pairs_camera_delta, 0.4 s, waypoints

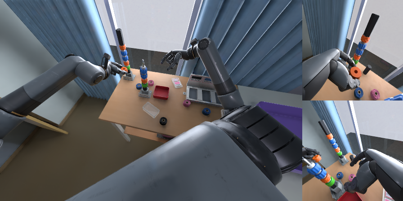R 90 -212 609, -69 66 32, -39 -70 60, 33, tips 17 12 123, 27 80 125, 6 44 75, -13 40 66. L -166 -178 593, 66 1 75, 60 60 -53, 20, tips 16 -20 123, 25 -69 125, 6 -45 63, -14 -43 56. Base. Head -27 56. Camera 579, 0 -56 -83

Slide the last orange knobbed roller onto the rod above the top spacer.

R: position x=+0 y=+0 z=+0 grip=-1 thumb thumb_x=+0 thumb_y=+0 thumb_z=+0 index index_x=+0 index_y=+0 index_z=+0 middle middle_x=+0 middle_y=+0 middle_z=+0 ring ring_x=+0 ring_y=+0 ring_z=-1 | L: position x=+76 y=-27 z=-130 rotation rx=-0.1 ry=+7.6 rz=+11.1 grip=-15 thumb thumb_x=+2 thumb_y=-10 thumb_z=-1 index index_x=-1 index_y=+10 index_z=-2 middle middle_x=+0 middle_y=+0 middle_z=+0 ring ring_x=+0 ring_y=+0 ring_z=+0 | base forward=+0 left=+0 turn_left=+0.0 | head pan=+0.2 tilt=+0.0
